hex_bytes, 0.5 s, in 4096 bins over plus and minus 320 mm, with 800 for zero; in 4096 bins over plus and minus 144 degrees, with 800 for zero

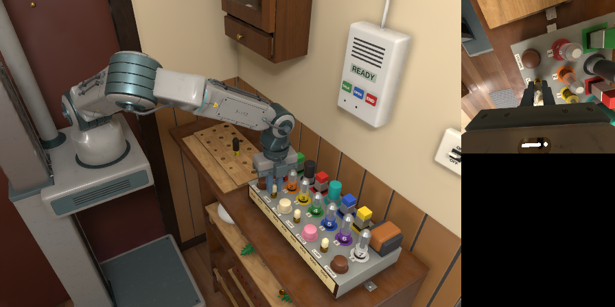R 91 678 717, 0 100 0, 95 0 31, 15. Base. Camera 776, -3 61 79, 100 5 0

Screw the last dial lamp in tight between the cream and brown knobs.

7FD7FD8007FF8039A5E8D800800800
